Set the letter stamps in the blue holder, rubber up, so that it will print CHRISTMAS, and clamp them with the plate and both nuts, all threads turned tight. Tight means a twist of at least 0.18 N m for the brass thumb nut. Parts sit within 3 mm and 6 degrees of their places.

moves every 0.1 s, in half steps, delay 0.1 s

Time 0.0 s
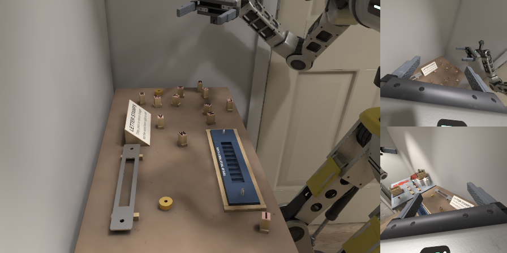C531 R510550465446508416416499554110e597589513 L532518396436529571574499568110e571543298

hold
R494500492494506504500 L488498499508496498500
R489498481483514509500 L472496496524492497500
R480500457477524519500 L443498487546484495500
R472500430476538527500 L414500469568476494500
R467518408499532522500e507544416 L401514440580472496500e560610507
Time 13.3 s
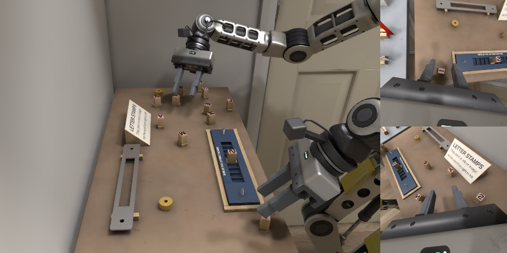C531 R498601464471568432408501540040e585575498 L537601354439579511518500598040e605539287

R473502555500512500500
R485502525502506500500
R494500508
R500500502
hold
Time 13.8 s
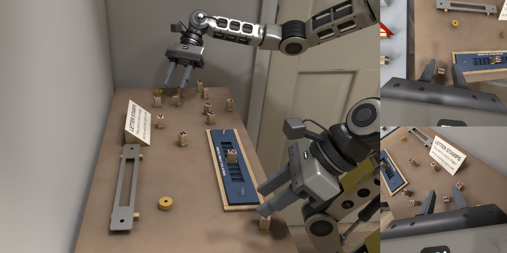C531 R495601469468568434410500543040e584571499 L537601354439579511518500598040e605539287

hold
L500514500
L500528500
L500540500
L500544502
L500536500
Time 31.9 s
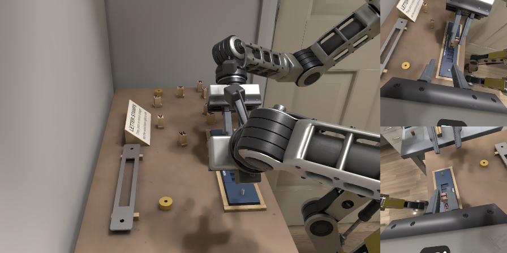C531 R531599393506568427400500492017e586584470 L525592370494570572600500509040e590545294

hold
R500502500
R500510500
R500524500
R500536500
R500538500
R500532500
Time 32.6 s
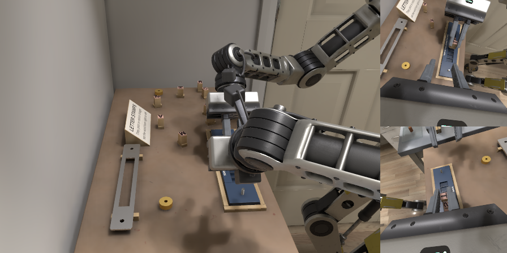C531 R531605393506568427400500492017e587585470 L525592370494570572600500509040e590545294

R500522502
R500516502
R500508500
R500504500
hold
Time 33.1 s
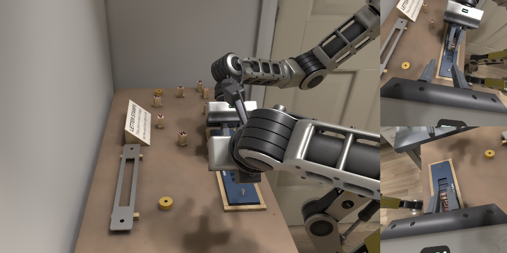C531 R531609393506568427400500492017e588586470 L525592370494570572600500509040e590545294

hold
R500500500500500500511
hold
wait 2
R500492500 L496500508500494500500
R500476500 L489504519498480500500
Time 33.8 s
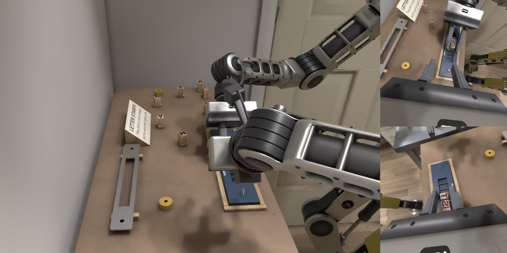C531 R531608393506568427400500492028e588586470 L525592370492570571599500511040e590545294

R498464504 L484506533498466500500
R498460508500504500500 L478508541496454500500
R497460512500506500506 L473508547496448498500
R496470528500512500500e507506516 L473508549498446498500
R491486550500522500500e522518529 L475508547498446498500
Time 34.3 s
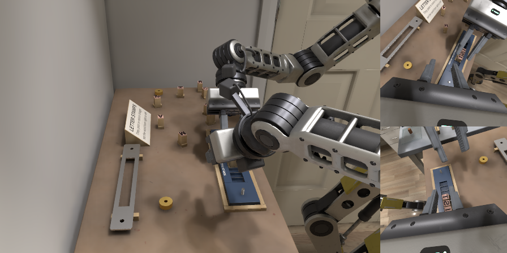C531 R530599395503568427400500495034e587585473 L520594380469572562589500545040e587546296

R488498563500528500500 L475506545498446498500
R484500577500536500500 L471508548496442498500
R481502591500544500500 L467510552496432498500
R480502605500548500500e551524555 L467510558498426498500
R478502613500550500500e553522551 L467510560498422496500
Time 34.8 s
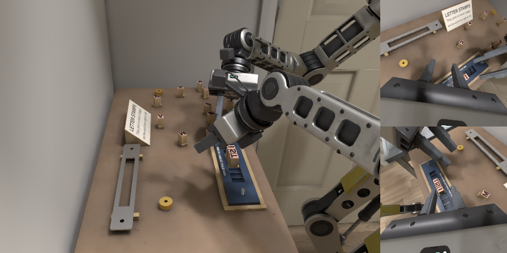C531 R526599416479568430404500528034e598591487 L512596394443574536553500585040e572556312

R477504619500552500500e553516547 L468512562498418496500
R477504621500554500500e554512543 L470512562500418496500
R479504621500554500500e548510537 L474512563500420494500e445496655
R479504619500552500500e544508533 L476512563500420494500e449458657
R481504621500552498500e539504526 L481508559500428496500e466444644
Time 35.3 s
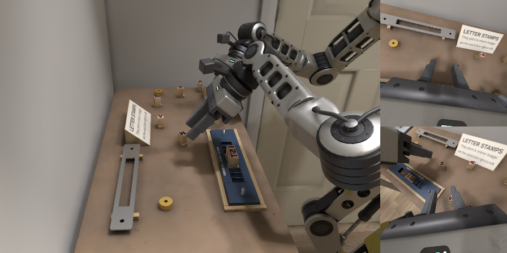C531 R520600451446568450432500574034e611595498 L504600413439578484475500597040e556559352

R481504623502554498500e533502520 L489506545500444496500e486452615
R483504623502554500500e529502516 L494504528502464498500e496468574
R483504621500554500500e523502511 L495502512502484500500
R483504619500552500500e514502507
R486504613502548498500e506500504 L500502500
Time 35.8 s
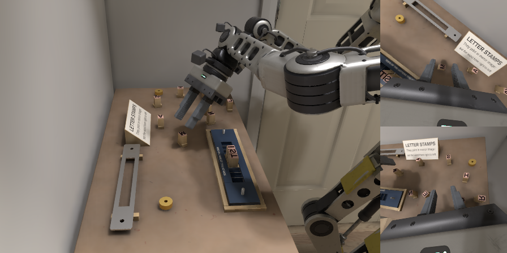C531 R515600484429568482476501597034e618595502 L502601420447579468448500585040e554551369

R491502592502540498500
R495500556500524500500
R497500524500510500500
R500502506502504500500
R500500500
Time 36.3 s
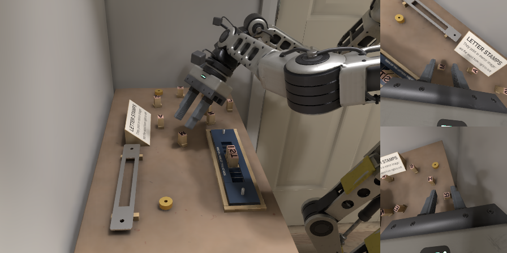C531 R514601498428569497496500600034e618595502 L502601420447579468448500585040e554551369

hold
hold
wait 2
R498500498 L498500500
hold
hold
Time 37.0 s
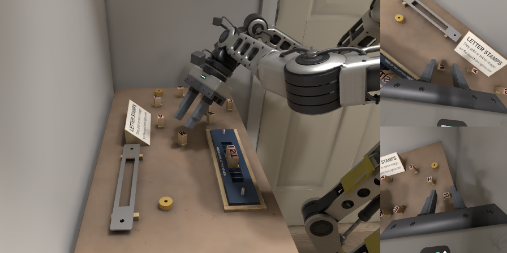C531 R514601498428569498496500600034e618595502 L502601420447579468448500585040e554551369

hold
L500512500e498494502
L500526500e498492506
L500538500
L502544502
L502538500
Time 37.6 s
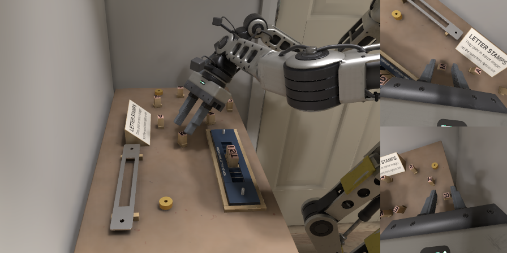C531 R514601498428569498496500600034e618595502 L502607420447579468448500585040e554552370

L500522500
L500510500
L500504500500502500474
hold
hold
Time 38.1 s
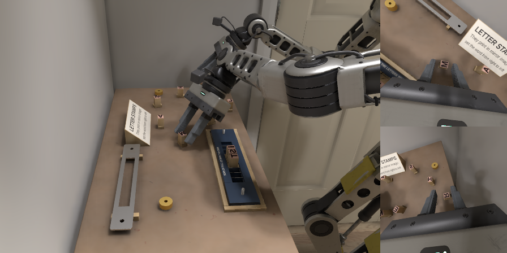C531 R514601498428569498496500600034e618595502 L502612420447579469449500586017e555554370

hold
L500496500
L500480500
L500460500
L502438496500506500500
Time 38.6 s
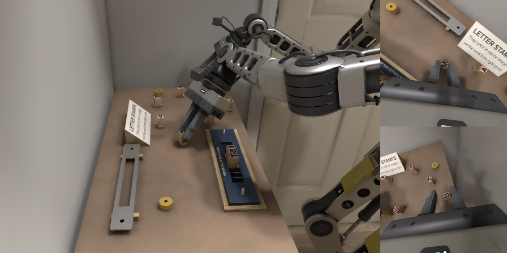C531 R514601498428569498496500600034e618595502 L502607420447579469449500586017e554552369

L506428492500518500500
L513446481500540500500
L522474471500560498500
L530492466498572498500
L534498466498578500500
